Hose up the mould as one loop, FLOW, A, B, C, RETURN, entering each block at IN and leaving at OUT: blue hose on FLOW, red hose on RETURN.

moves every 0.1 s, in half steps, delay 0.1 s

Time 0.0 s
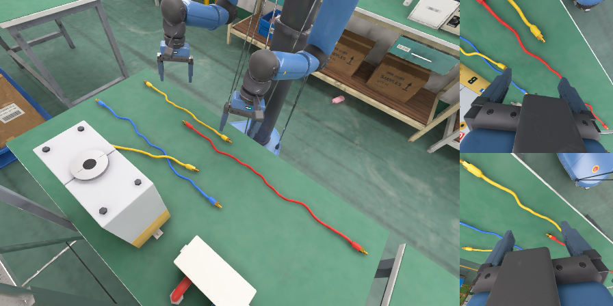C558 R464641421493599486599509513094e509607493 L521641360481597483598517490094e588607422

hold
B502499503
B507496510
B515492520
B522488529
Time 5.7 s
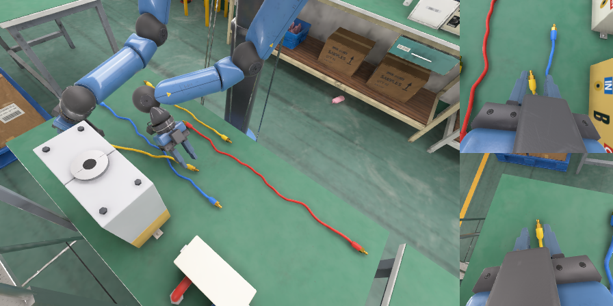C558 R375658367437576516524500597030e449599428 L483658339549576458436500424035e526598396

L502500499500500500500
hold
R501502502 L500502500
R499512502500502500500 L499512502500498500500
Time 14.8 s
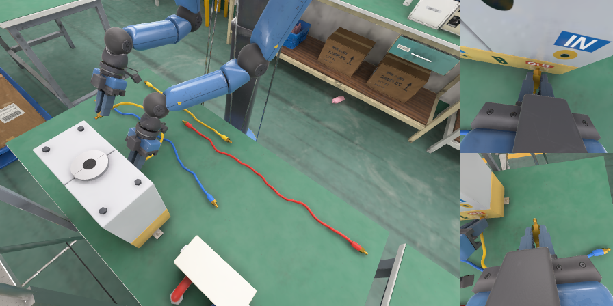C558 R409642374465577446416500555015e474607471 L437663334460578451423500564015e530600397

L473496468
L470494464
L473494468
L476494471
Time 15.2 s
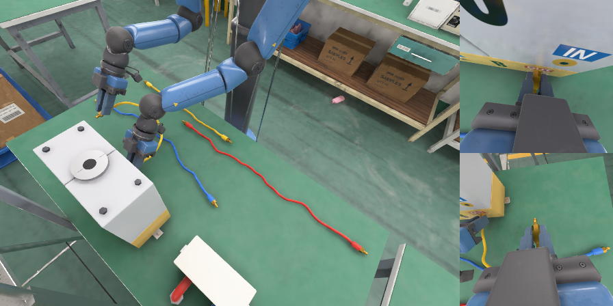C558 R409642375465576446416500555015e474607471 L436663333461579453423501564015e527598395

L482494480
L491494488
L499496498
L506496507
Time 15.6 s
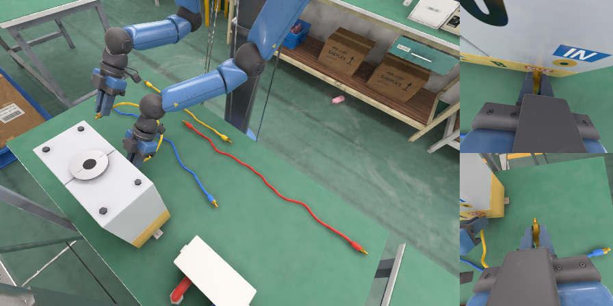C558 R408643374465577446416500555015e474607471 L436663333461579452423500564015e528598395

L506496507
hold
hold
L503498505498500501519
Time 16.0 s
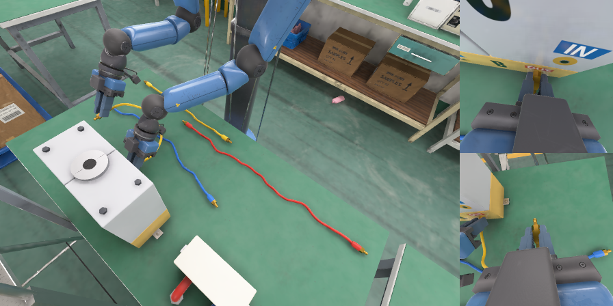C558 R408643373465577446416500555015e473607471 L436663333459577451423500564015e530599396

L503498505
L503498503
R504498501 L503494505
R519496495 L509484512
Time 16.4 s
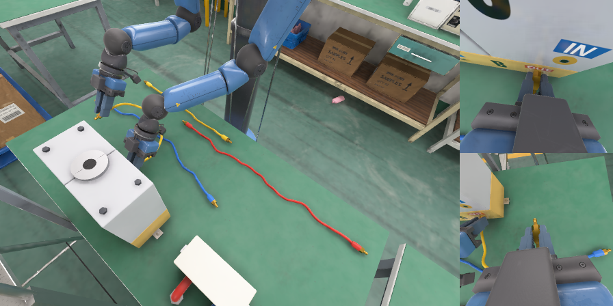C558 R408643373465577446416500555015e474607471 L436663333459577450423500564024e529599396

R538494486500502500500 L515472517
R563494473499504498500 L528462513502500501500
R585494463499506498500 L546456500502496501500
R599492451500508500500 L572466475504488501500
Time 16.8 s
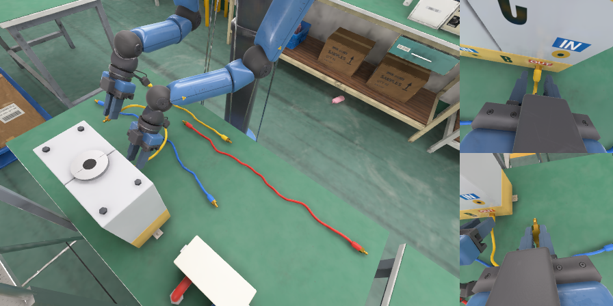C558 R419642369464577447418501557015e473607473 L441656336459577451423499564034e535602399

R600492441500508500500 L594480449504482501500
R588498434499508498500 L605496433502478501500
R566504427500508500500 L605506429500472500500
R529510428500506500500 L596510432498472499500
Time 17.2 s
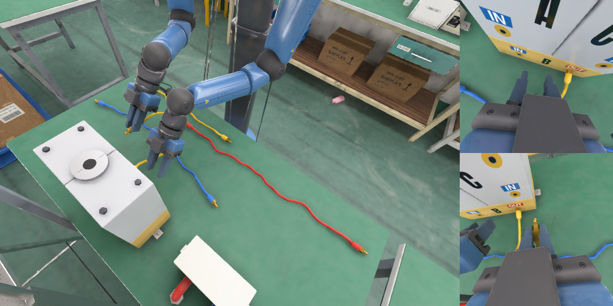C558 R439641356460577450422500562015e468607467 L462653324466578447414497552034e546605401

R497514435 L582514441497474497500
R479512452 L559510458495478497500
R475508469500500500500 L539506473495486497500
R484504488 L517502487498494499500
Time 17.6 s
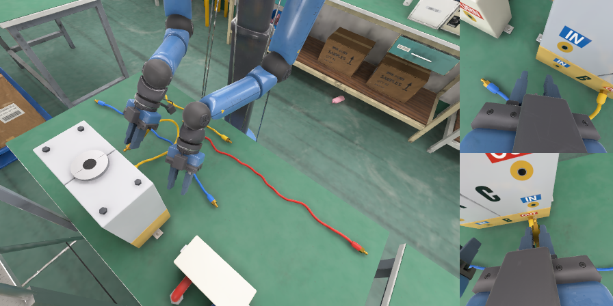C558 R438644343459577451423500564015e467607453 L478655312477577440407499536034e550606401

R495500497 L505500497
L502500501500498500500
L501500502
hold
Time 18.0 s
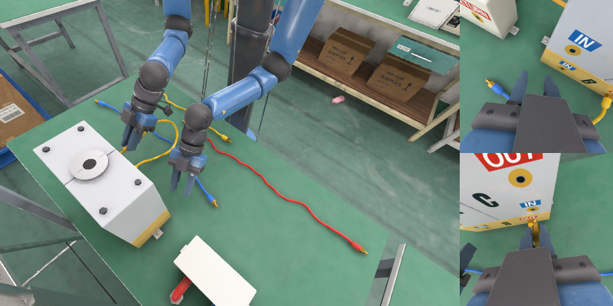C558 R437644342459577451423500564015e467607451 L479656312478577440406500534034e550606401

hold
R495500495
R491500488
R490498484
R488498487
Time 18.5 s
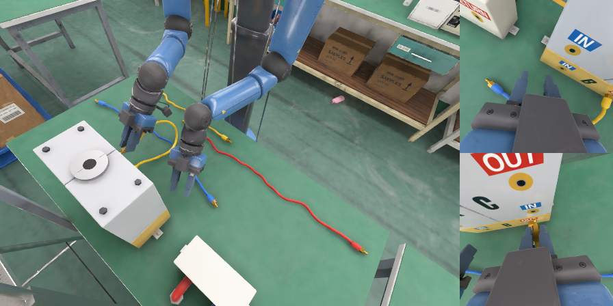C558 R436644341459577451423500564015e466607449 L479656312478577440406500534034e550606401

R488498487
R488500487
R488500485
R487498483
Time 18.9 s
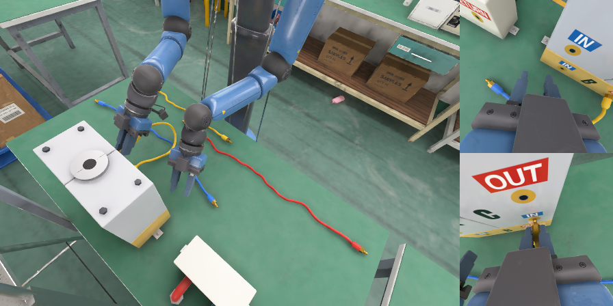C558 R434644338459577451423500564015e466606446 L479656312478577440406500534034e550606401

R482498480
R479496475
R475496469
R471496466 L497504495
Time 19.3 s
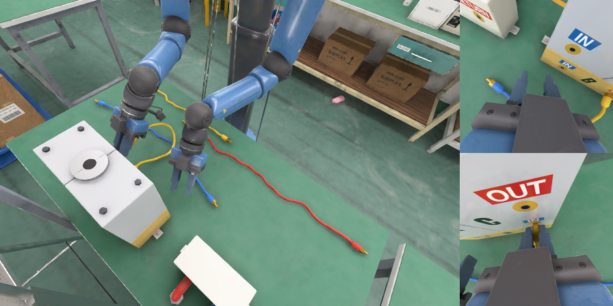C558 R432644336460578452423500564015e465605443 L479655312478576439406500534034e550606401

R475496469
R476496471
R482496478
R491496488
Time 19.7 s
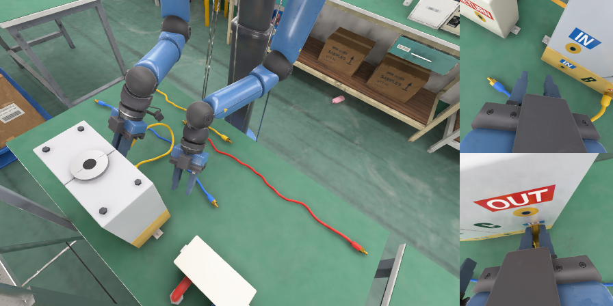C558 R432644335461579453423500564015e465605441 L480655313478576439406500534034e551606401

R498498499
R503498505
R506498507
hold
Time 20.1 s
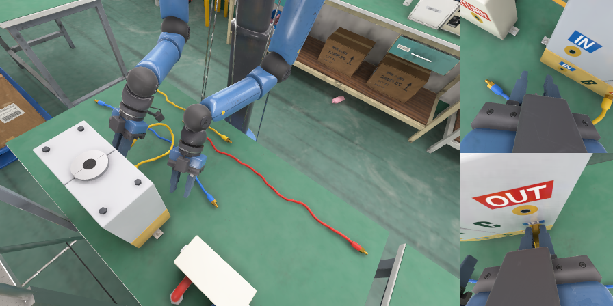C558 R432644335460577451423500564015e465606444 L479656311478577440406500534034e550606401

hold
R503498503500500500515 L502498501500500500496
L502498501
R503498503
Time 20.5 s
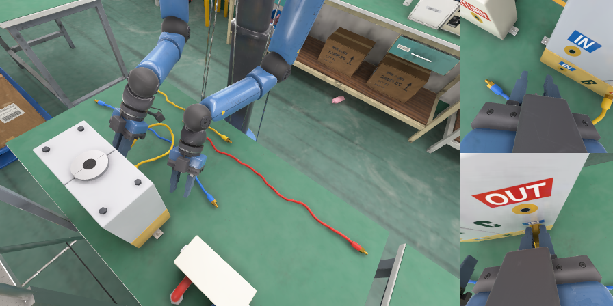C558 R432644335459577451423500564015e465606444 L479656311478577440406500534034e550606401

R503496503
R509482512500498500500 L504498501500496500500
R516468521500500500500 L511498501502488499500
R512458536502508499500 L518500499504478499500
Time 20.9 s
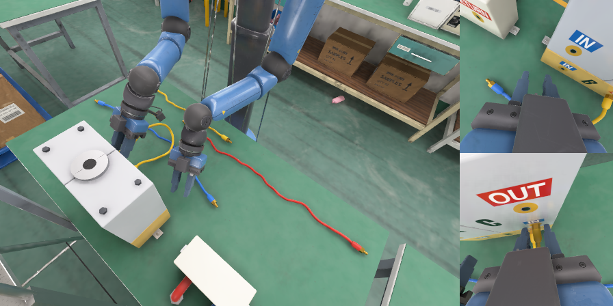C558 R433643336459577450423500563030e466606445 L479656311479577440405500533030e550606401

R498454554503516497500 L525500500506470498500
R473472577504532493500 L531500498506462498500
R447496599506548490500 L532498498504456499500
R433516607506558492500 L533500500502458499500
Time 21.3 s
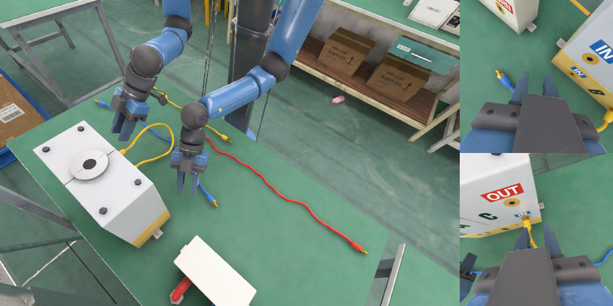C558 R432634348455579457432501573030e466607451 L485656311493579439401500511030e548605400

R425528607505560495500 L533500502502460499500
R422536603503560497500 L531500500499462498500
R423540601504560499500 L529500499499464498500
R423542599502560501500 L527502501499466498500
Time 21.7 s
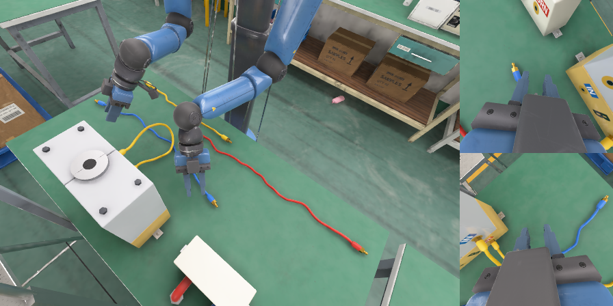C558 R416640371446582482469501595030e466607458 L492656311512580441402500480030e545604398

R422544597501558504500 L527502499498468499500
R422544597502558506500 L527504501496468499500
R424544596502556508500 L525504502496468499500
R432540588503550510500 L521502501497472497500
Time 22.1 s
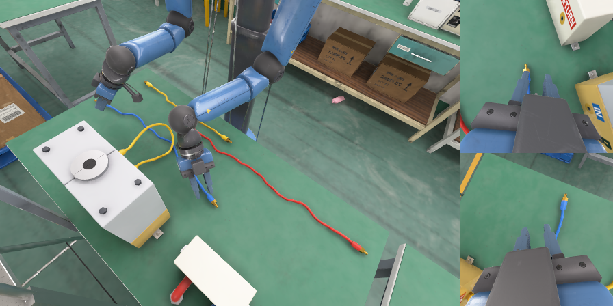C558 R399649392442581507513500599030e467608460 L498657311527579445410500456030e543603395

R441534573503544510500 L519502501497476497500
R458524552504532507500 L515502502498482499500
R476514533503520505500 L508502500498488499500
R488506516 L506500500
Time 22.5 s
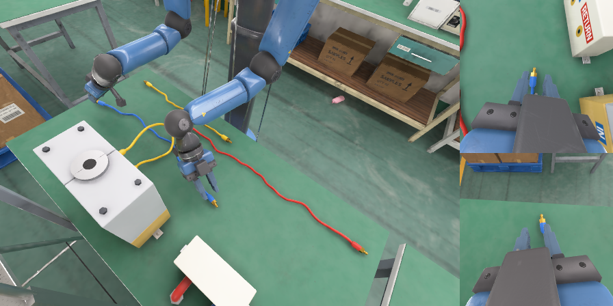C558 R386657408443578528543500590030e465607458 L502657311538577449420500440030e540602393

hold
R501498502
hold
R500502500 L500502500
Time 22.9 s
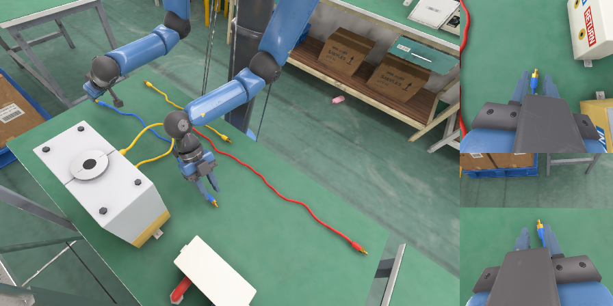C558 R385657410443577530547500588030e464607458 L503657311540576449421500438030e539602393

R499512502 L498512501
R500524506500498500500 L498524501500498500500
R501538510500496500500 L500538500500496500500
R500544508 L500544500
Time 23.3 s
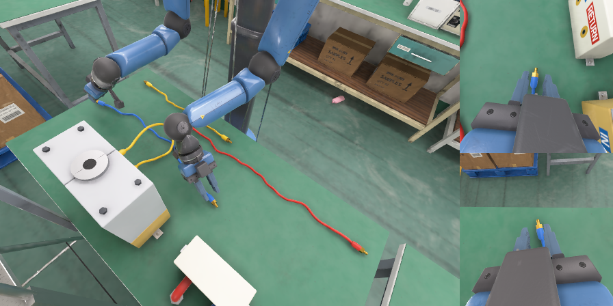C558 R385660411443577530546500589030e465607458 L503660311540576450422500438030e539602392

R501538504 L500536500
R501526502 L498526501
R500512500
L500502500
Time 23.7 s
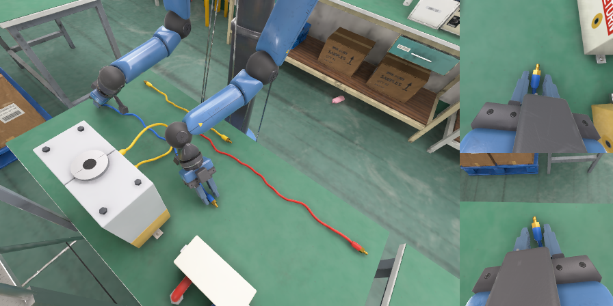C558 R385668412443577529545500589030e465607458 L502668311541576450423500437030e537600390

hold
R502500499500498500470 L501500502500498500470
hold
R500500500 L500500500
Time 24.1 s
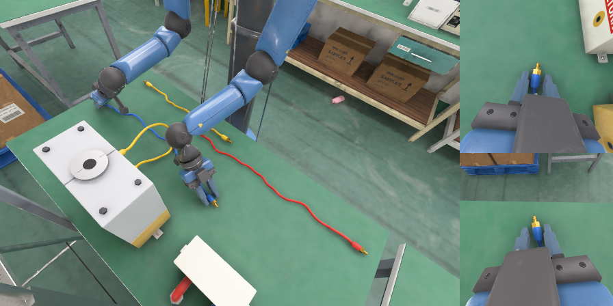C558 R385669412443577529545500589030e465607458 L502669311541576450423500436030e536600390

hold
hold
hold
hold
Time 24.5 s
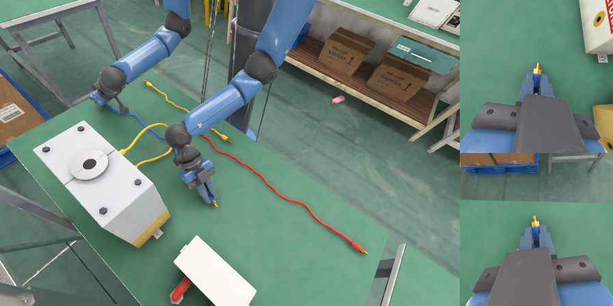C558 R385669412443577529544500590015e465607458 L502669311541576450423500436015e536600390

hold
R502484499 L499484502
R510466499 L497466505502502499500
R535456505500494500500 L504456501502516501500
R561456513500486500500 L518456497504532501500
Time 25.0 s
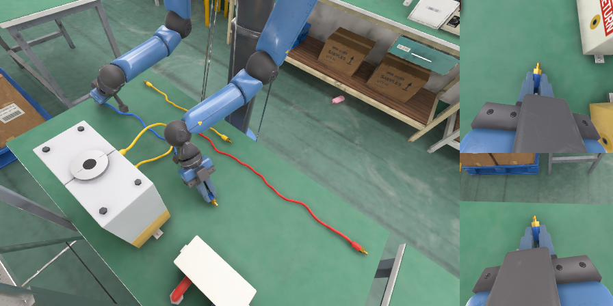C558 R386665412443577529544500590015e466608459 L502665312541577450423500437014e537601391

R589460518500476500500 L535464491504546501500
R608466517499468498500 L549472481504558501500
R611470498499464498500 L553478472502560499500
R604470471501462498500 L549482465500554500500
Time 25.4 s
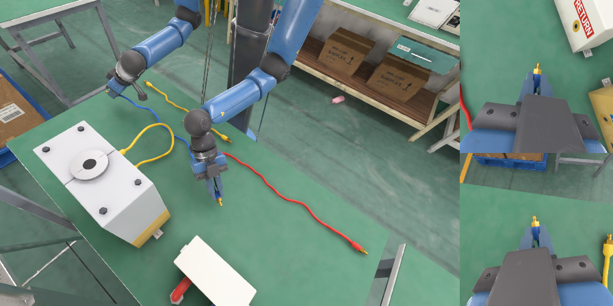C558 R404657415439577518528500596015e474606476 L509657309522579443406501466014e551606400

R593464443501460498500 L542486456498548501500
R583460421499460496500 L537486453498542499500
R577458407499460498500 L535486454498536499500
R574458402500462500500 L533486454498532501500
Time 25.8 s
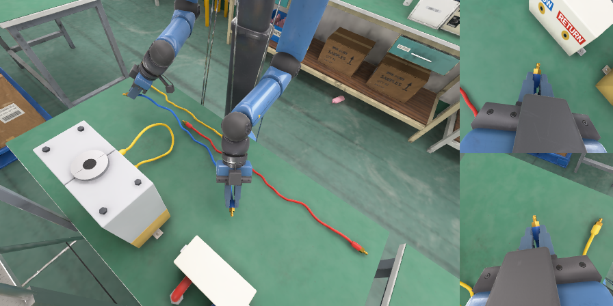C558 R425648404437578500499500600015e470605484 L519654301500579438400501502015e559607406

R571458399498464501500 L532486456499528502500
R570460397498466501500 L529488461498526501500
R570466395498466501500 L528490464498526501500
R567472393498468501500 L526490464498526501500
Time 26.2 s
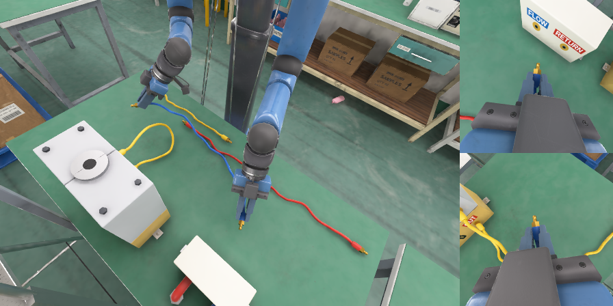C558 R441639382439577482472500596015e466607471 L526651291485578439403501524015e560607403

R567480393499468502500 L524492467498524501500
R569486393499468502500 L525496469498522501500
R572492394500468500500 L523500471498522501500
R572498394500468500500 L522504474498524501500
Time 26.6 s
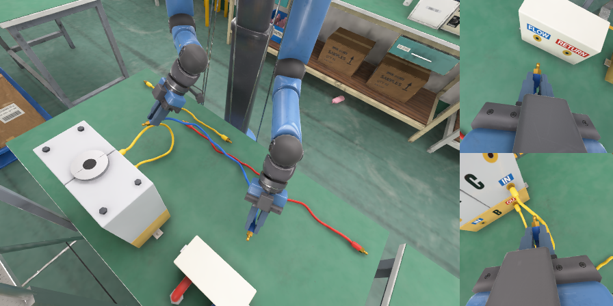C558 R456635359444576467450500586015e470607454 L531649284474577442409500542015e561606397

R572508394498468501500 L519512478500522500500
R570516397499470498500 L515518479500520500500
R558526398499474498500 L507526478500520500500
R543534402499478498500 L497530472502516499500
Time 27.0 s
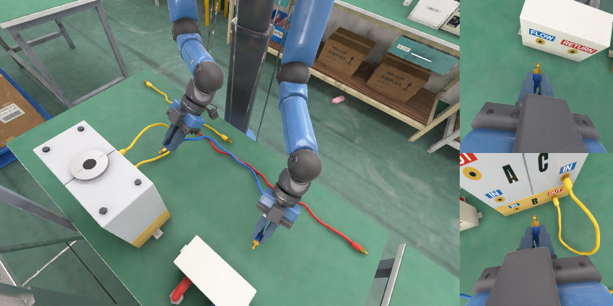C558 R471636336453576456431499572015e475604437 L535652278464576446417501556015e562604389

R511532416499484498500 L479530460502510499500
R482526432499492498500 L467524455500506500500
R474518455 L470514464
R477510475 L478506479
